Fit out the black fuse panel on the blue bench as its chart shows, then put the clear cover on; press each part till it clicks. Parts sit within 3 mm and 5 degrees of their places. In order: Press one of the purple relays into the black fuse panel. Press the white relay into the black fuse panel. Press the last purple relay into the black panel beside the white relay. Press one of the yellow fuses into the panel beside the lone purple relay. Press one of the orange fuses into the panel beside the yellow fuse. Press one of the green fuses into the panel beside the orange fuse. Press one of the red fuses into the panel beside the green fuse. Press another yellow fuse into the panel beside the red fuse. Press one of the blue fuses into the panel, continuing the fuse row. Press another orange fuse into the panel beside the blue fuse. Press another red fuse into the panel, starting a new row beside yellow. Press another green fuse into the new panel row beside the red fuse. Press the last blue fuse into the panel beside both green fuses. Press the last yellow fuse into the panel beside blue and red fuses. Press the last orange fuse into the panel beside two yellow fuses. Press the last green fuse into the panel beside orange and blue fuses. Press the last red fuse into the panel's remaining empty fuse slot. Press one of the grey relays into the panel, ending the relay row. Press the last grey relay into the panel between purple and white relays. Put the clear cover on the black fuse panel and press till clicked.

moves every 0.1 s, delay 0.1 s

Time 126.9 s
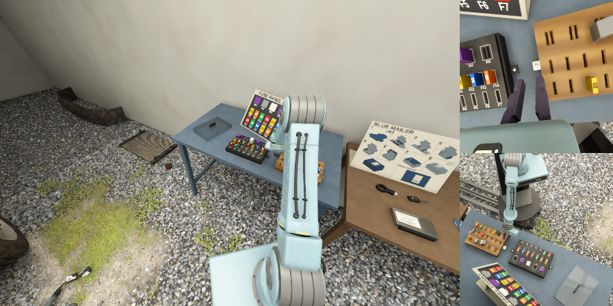C543 R575654417529583549586500449019e546548343 E488543

R548500478
R547500478
R548500478
R549500477
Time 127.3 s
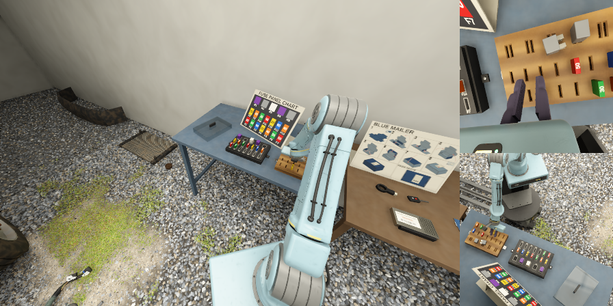C543 R595654407528582549586500449019e565547336 E488543

R547501478
R547501478
R544501480
R537503483
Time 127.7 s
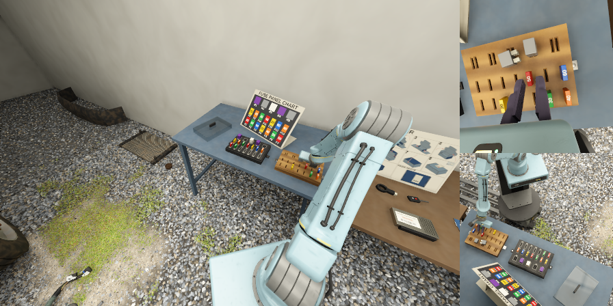C543 R616654397528583549586500449019e582547327 E488543

R526506488
R516509493
R508509497
R503508499
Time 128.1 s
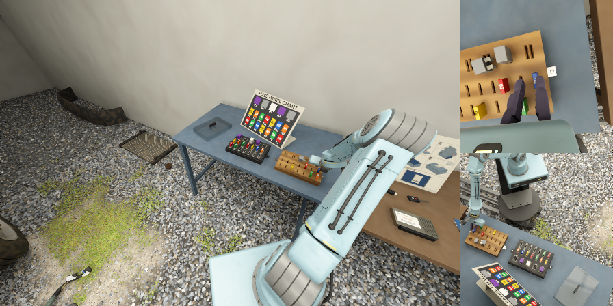C543 R626657393528583549586501449019e591550322 E488543

R501505499
hold
R500501500
hold
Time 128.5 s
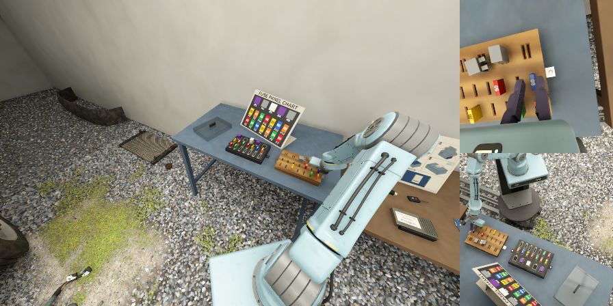C543 R626659392528582549586500449019e594552322 E488543

hold
hold
R499505500
R499509500
R500512500
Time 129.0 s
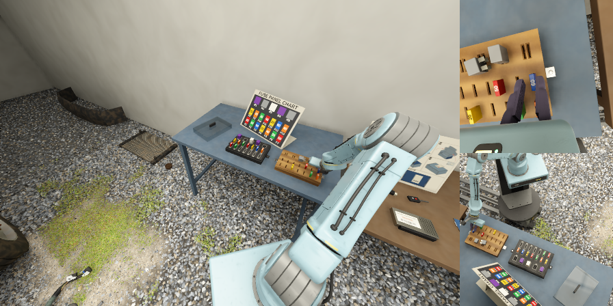C543 R626660393528582549586500449019e595552322 E488543

R500511500
R498508501
R498504501
R498502501
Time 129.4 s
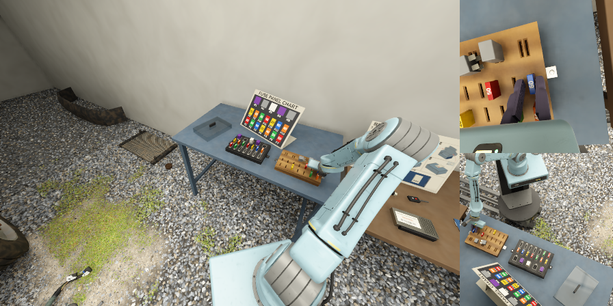C543 R626664393528582549586500449019e598556322 E488543

hold
R500500500500500500481
hold
hold
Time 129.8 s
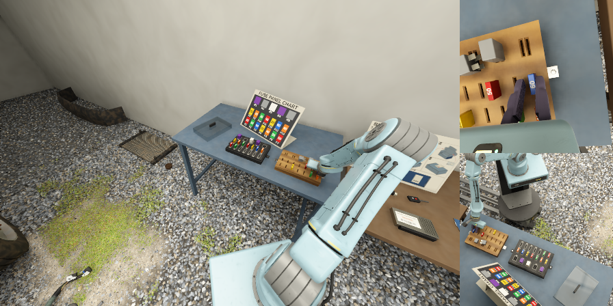C543 R625665393528582549586500449015e598556323 E488543

hold
hold
hold
R500498500
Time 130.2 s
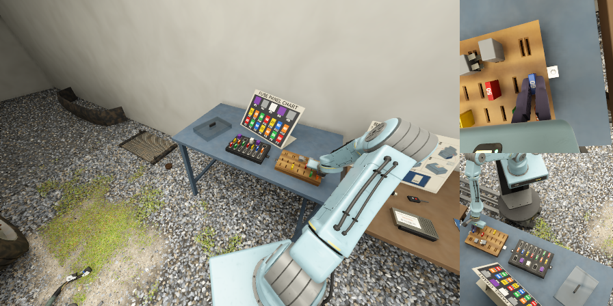C543 R625665393528582549586500449008e598556323 E488543

R500491500
R499482500
R496475502
R491473505
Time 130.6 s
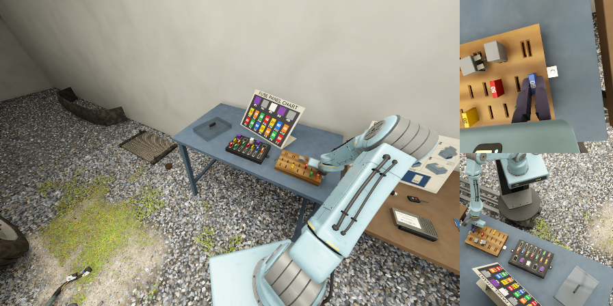C543 R625661393528582549586500449008e595553322 E488543

R482479509
R472487513
R462495517
R455499520
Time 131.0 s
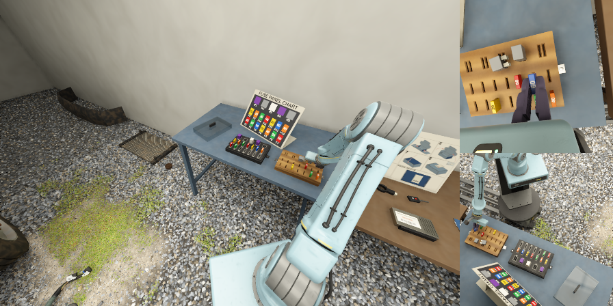C543 R618652397528582549586501449008e583546325 E488543

R452500522
R451500523
R452500522
R451500522
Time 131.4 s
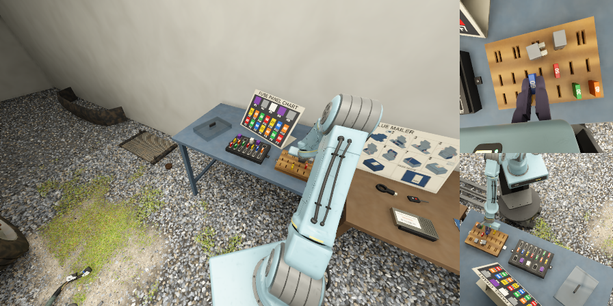C543 R598652406528582549586500449008e567545334 E489543

R453500521e455503516
R455499521e467504511
R454500521e478505508
R453500521e484507508
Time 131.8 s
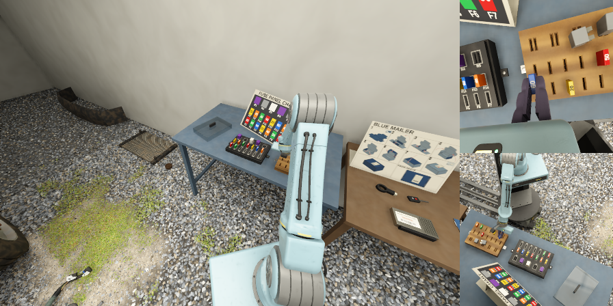C543 R577652415529582549586500449008e548546340 E488543

R451500523e485508509
R451500523e485509510
R453500522e484511510
R452500522e482512511
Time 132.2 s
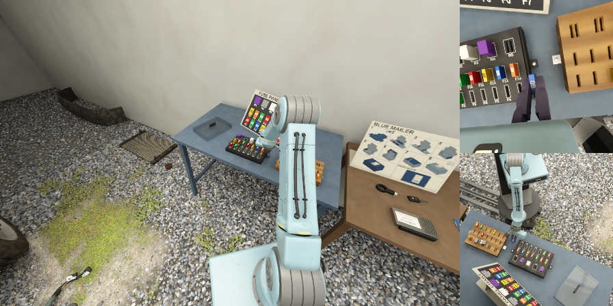C543 R556652424529583549586500449008e541549344 E489543

R450499522e481514512
R451500522
R454500522
R455501521
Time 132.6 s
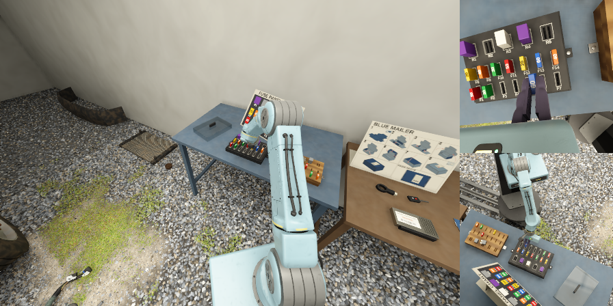C543 R535652434529583548586500449008e533555349 E488543

R461505518
R471511513
R483514508
R492515504
